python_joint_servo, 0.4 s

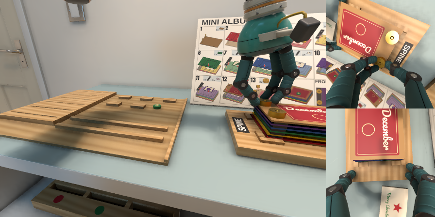R joints 91 58 -69 82 107 -75 25, 553 -149 896, -7 37 -93, 97 26 3, 114, tips 0 -66 146, 12 65 147, -12 65 147. L joints 100 43 -68 90 86 -79 13, 541 15 932, 14 -20 -97, -55 80 -24, 13, tips 0 18 146, 12 -16 146, -12 -10 147. Torso joints 440. Base. Head 30 21. Camera 184 47 1018, 81 47 -36, 50 -87 0
right.servo_j([1.580, 1.020, -1.196, 1.425, 1.869, -1.314, 0.430])
right.gripper.move(0.114)
right.move_thumb(0.000, -0.066, 0.146)
right.move_index(0.012, 0.065, 0.147)
right.move_middle(-0.012, 0.065, 0.147)
left.servo_j([1.739, 0.747, -1.193, 1.576, 1.496, -1.384, 0.234])
left.gripper.move(0.013)
left.move_thumb(0.000, 0.018, 0.146)
left.move_index(0.012, -0.016, 0.146)
left.move_middle(-0.012, -0.010, 0.147)
torso.move(0.440)
base.move(0.000, 0.000, 0.000)
head.move(0.523, 0.365)

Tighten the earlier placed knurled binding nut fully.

right.servo_j([1.574, 1.023, -1.199, 1.433, 1.858, -1.301, 0.430])
right.gripper.move(0.111)
right.move_thumb(0.000, -0.064, 0.146)
right.move_middle(-0.012, 0.064, 0.146)
left.servo_j([1.738, 0.742, -1.196, 1.569, 1.496, -1.383, 0.230])
left.gripper.move(0.000)
left.move_thumb(0.000, -0.008, 0.134)
left.move_index(0.012, 0.005, 0.139)
left.move_middle(-0.012, 0.008, 0.139)
head.move(0.524, 0.364)
